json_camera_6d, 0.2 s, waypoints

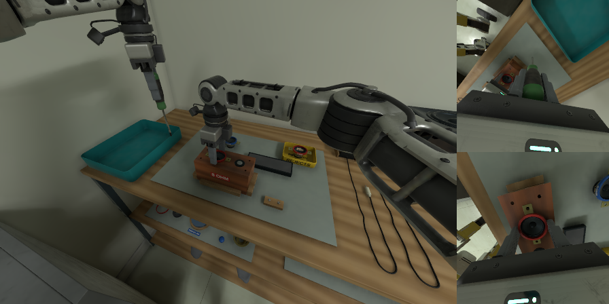R -35 7 512, 0 77 64, 37 -60 71, 58. L -205 -169 437, 1 76 65, -23 -63 74, 29. Base. Head 0 40. Camera 1295, 0 -77 -64
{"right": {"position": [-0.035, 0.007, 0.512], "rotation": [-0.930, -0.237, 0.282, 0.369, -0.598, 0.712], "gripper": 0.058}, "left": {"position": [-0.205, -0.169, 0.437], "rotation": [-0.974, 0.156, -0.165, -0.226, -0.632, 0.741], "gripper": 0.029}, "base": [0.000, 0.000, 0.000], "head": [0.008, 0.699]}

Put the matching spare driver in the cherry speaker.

{"right": {"position": [-0.035, 0.008, 0.512], "rotation": [-0.932, -0.232, 0.279, 0.363, -0.596, 0.716], "gripper": 0.076}, "left": {"position": [-0.205, -0.170, 0.436], "rotation": [-0.975, 0.150, -0.166, -0.224, -0.629, 0.745], "gripper": 0.000}, "base": [0.000, 0.000, 0.000], "head": [0.008, 0.699]}
